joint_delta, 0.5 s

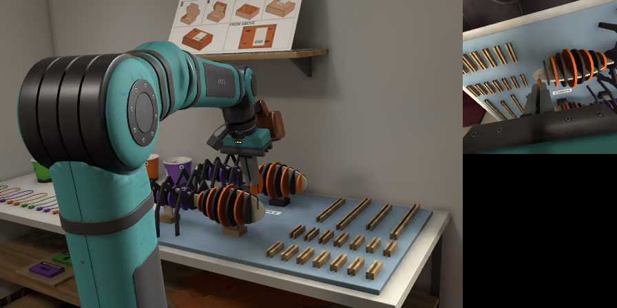R joints -18 -12 109 -5 68 18, 570 152 165, 26 1 -97, -3 100 0, 4. Camera -346 -433 475, 80 56 -22, 56 -83 -6

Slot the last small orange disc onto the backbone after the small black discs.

R500502510500488501496
